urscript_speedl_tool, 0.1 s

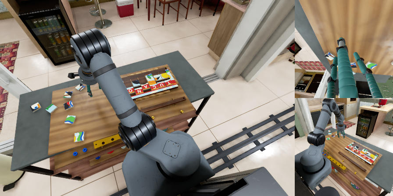R -340 679 535, -24 95 17, 78 30 -55, 71. Base. Camera 766, 0 82 57, 100 0 0

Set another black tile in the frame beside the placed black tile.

speedl(in_tool([-0.224, -0.117, 0.037, -0.07, 0.16, 0.53]), a=5)
rq_move(113)
set_base([0.000, 0.000, 0.00])
